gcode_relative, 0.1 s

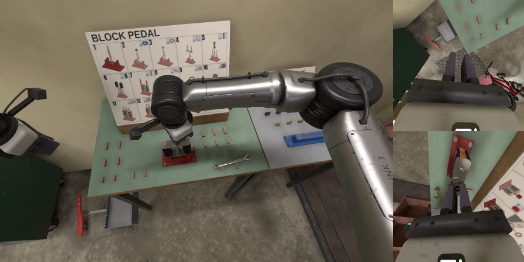R 474 10 152, 0 -1 -100, 89 45 0, 9. L 470 345 203, 13 -11 -98, -65 -76 0, 15. Base. Head -8 60. Camera 225 -10 610, 49 -7 -87, -14 -99 0

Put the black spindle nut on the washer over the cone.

T1 G91 G1 X-2.7 Y-0.1 Z0.0 A-0.1 B0.1 C-12.8 S4.4
